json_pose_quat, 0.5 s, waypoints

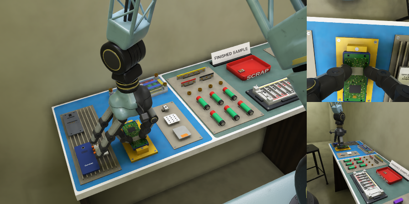R 595 121 47, 0 0 -100, 0 100 0, 20, tips 0 -23 176, 30 118 162, 0 21 178, -30 118 162. Base. Camera -24 287 670, 73 -28 -62, -40 -91 -7
{"arm": {"position": [0.595, 0.121, 0.047], "rotation": [0.001, 0.001, 1.000, 0.000], "gripper": 0.020, "thumb": [0.000, -0.023, 0.176], "index": [0.030, 0.118, 0.162], "middle": [0.000, 0.021, 0.178], "ring": [-0.030, 0.118, 0.162]}, "base": [0.000, 0.000, 0.000]}

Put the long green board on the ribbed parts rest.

{"arm": {"position": [0.595, 0.121, 0.052], "rotation": [0.005, -0.004, 1.000, -0.002], "gripper": 0.005, "thumb": [0.000, -0.019, 0.174], "index": [0.030, 0.113, 0.166], "middle": [0.000, 0.016, 0.176], "ring": [-0.030, 0.111, 0.167]}}
